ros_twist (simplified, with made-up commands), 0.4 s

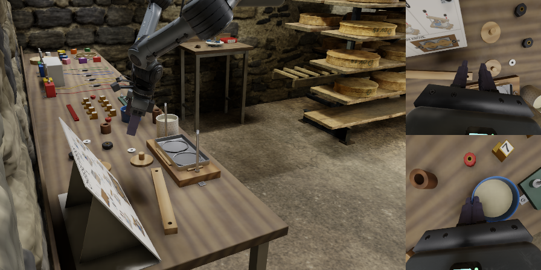R 449 -308 58, 32 -9 -94, -27 -96 0, 5. L 445 200 184, 32 -3 -95, -9 -100 0, 28. Base. Camera 458 1302 653, -20 -89 -41, -98 22 1

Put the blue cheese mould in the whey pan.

right_twist: {linear: {x: 0.001, y: -0.002, z: 0.091}, angular: {x: 0.00, y: 0.00, z: 0.00}}
right_gripper: {position: 0.000}
left_twist: {linear: {x: 0.000, y: 0.000, z: 0.000}, angular: {x: 0.00, y: 0.00, z: 0.00}}
left_gripper: {position: 0.028}
cmd_vel: {linear: {x: 0.000, y: 0.000}, angular: {z: 0.000}}
